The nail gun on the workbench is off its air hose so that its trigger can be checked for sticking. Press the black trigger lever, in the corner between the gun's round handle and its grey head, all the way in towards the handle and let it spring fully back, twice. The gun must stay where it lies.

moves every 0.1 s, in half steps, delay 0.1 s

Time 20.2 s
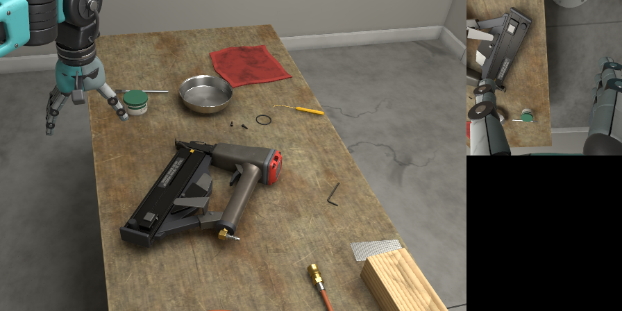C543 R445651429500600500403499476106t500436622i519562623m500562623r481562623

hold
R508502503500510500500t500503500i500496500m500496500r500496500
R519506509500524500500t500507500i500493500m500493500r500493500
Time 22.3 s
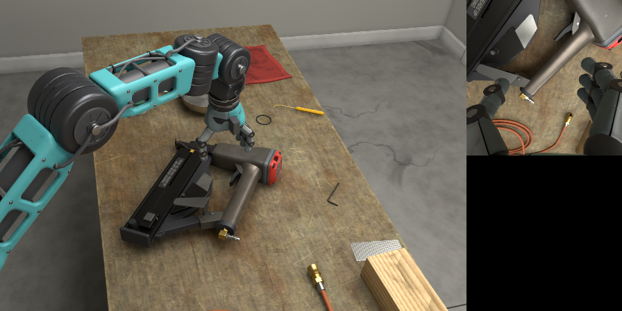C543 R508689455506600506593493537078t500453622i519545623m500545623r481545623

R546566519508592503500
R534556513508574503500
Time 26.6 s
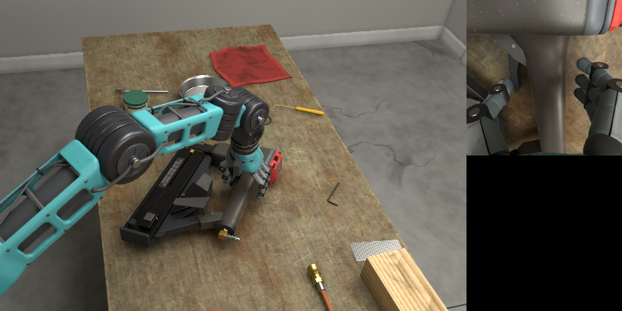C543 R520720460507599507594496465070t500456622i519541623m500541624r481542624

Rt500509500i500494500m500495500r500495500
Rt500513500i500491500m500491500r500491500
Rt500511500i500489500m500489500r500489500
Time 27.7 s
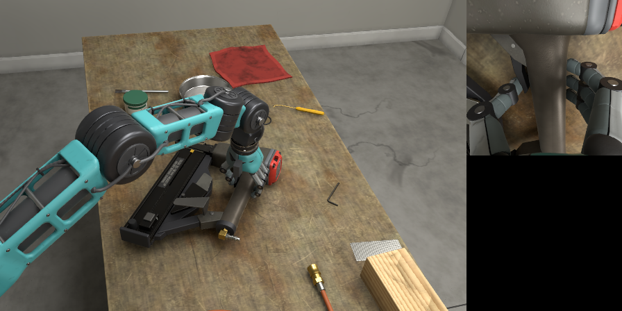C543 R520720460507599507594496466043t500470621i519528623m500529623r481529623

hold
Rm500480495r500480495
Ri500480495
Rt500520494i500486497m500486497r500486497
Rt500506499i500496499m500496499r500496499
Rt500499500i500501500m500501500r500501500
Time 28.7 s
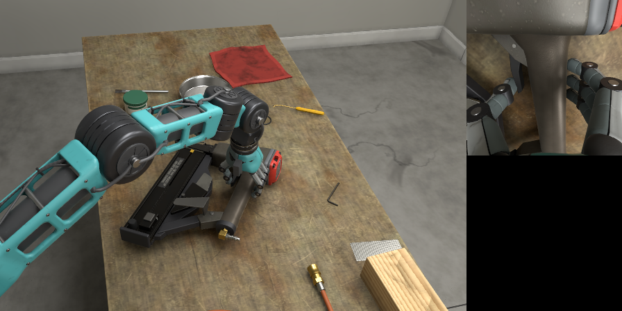C543 R520720461507599507594496465052t500463622i519530623m500530623r481530623

Rt500498500i500508500m500507500r500507500
Rt500495500i500512500m500512500r500511500
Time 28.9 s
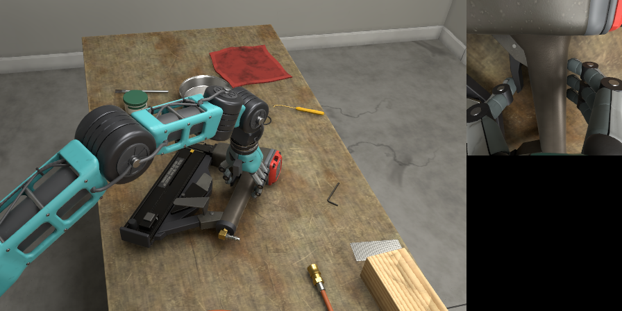C543 R520720461507599507594496465054t500462622i519531623m500531623r481531623

Rt500495500i500509500m500509500r500509500
Rt500496500i500504500m500505500r500505500
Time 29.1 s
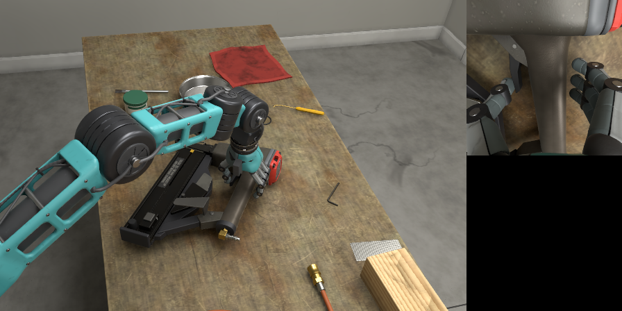C543 R520719461507599507594496465066t500459622i519539624m500539624r481539623

Rm500501500r500501500
R500498500t500498500i500502500m500502500r500502500
R499484498t500495500i500505500m500505500r500505500
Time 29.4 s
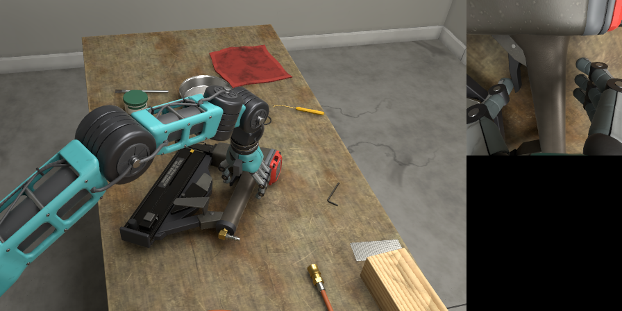C543 R520720461507599507594496465069t500457622i519540624m500540623r481540623

R497466497t500499500i500502500m500502500r500502500
R496442495t500496500i500504500m500504500r500504500
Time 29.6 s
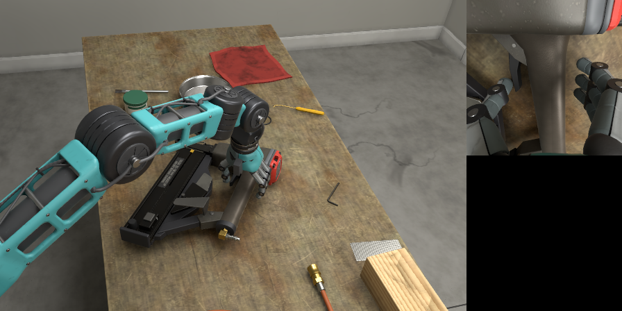C543 R520718460507599507594496465071t500456622i519542624m500542624r481542623

R493422494t500499500i500502500m500501500r500501500
R490408492t500495500i500505500m500505500r500505500
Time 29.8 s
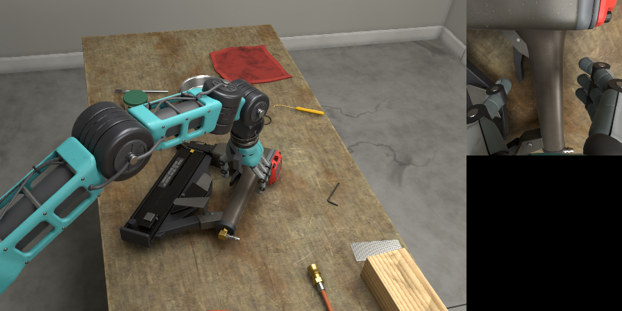C543 R520713460507599507594496465074t500455622i519543624m500543624r481543623

R486404489t500492500i500507500m500507500r500507500
R484408483t500489500i500510500m500510500r500510500
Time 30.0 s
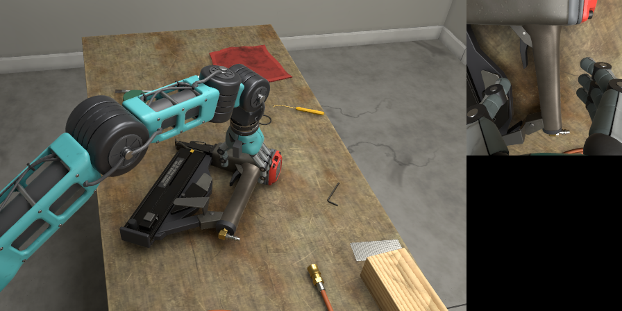C543 R519703459507599507594496465077t500453622i519545624m500545624r481545624

R483420482t500488500i500511500m500511500r500511500
R484444485t500489500i500509500m500509500r500511500
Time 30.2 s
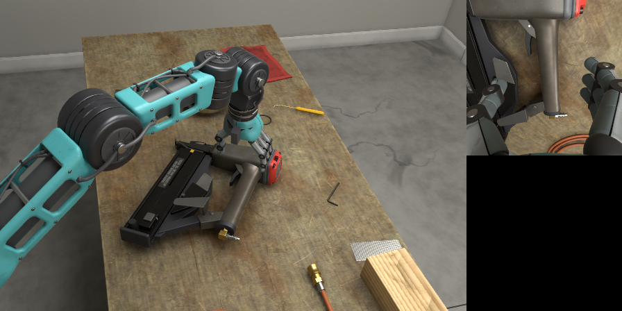C543 R517693458508599507594496465088t500448622i519550624m500550624r481550624

R490468492t500493500i500508499m500508499
R496486495t500495500r500505500
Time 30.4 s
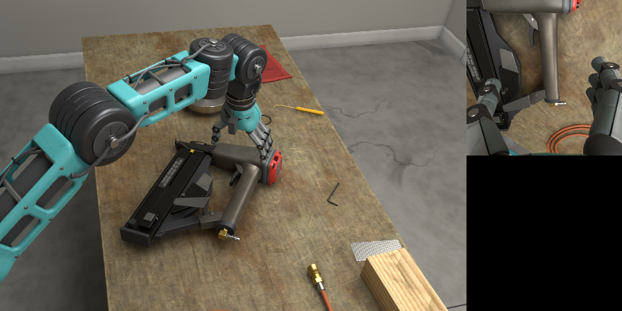C543 R515686456507599507594496465102t500441622i519557624m500558624r481558624

Ri500503500m500503500
hold
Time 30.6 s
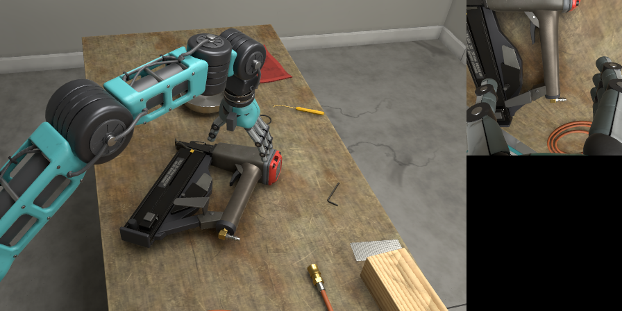C543 R515685455507599507594496465106t500437622i519561623m500561623r481563623

hold
hold
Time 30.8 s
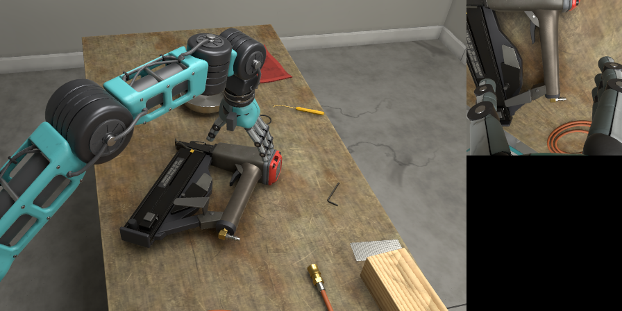C543 R515685455507599507594496465106t500436622i519563623m500563623r481563623

hold
hold
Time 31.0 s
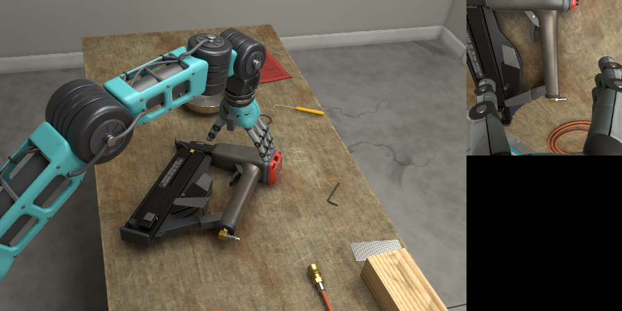C543 R515685455507599507594496465106t500436622i519563623m500563623r481563624

hold
hold
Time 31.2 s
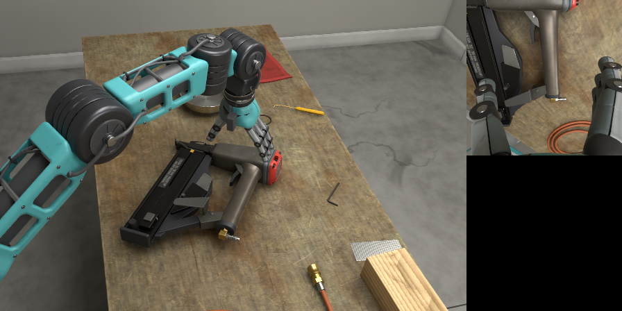C543 R515685455507599507594496465106t500436622i519563623m500563623r481563624

hold
hold
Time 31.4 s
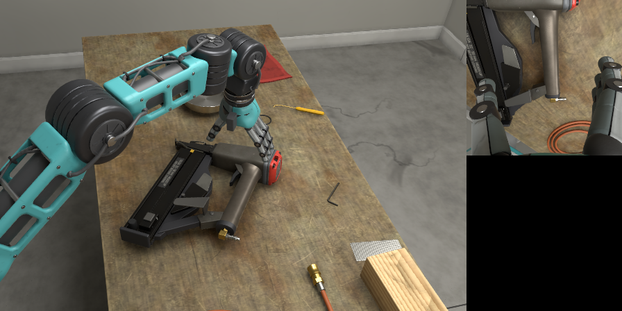C543 R515685455507599507594496465106t500436622i519563623m500563623r481563624

done
